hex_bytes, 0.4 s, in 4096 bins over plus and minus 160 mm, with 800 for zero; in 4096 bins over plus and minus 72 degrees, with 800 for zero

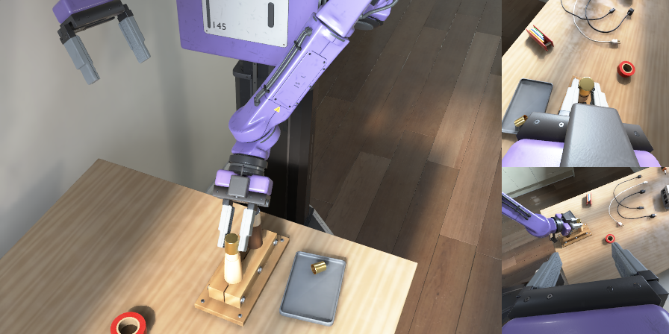R -224 544 848, 43 76 -49, -66 -10 -74, 94. L -41 821 703, -19 64 -74, -97 1 26, 26. Camera 952, -1 67 74, 100 1 0

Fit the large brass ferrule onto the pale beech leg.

7FF8007FF8008008000007CD7FF81C800800800FFF
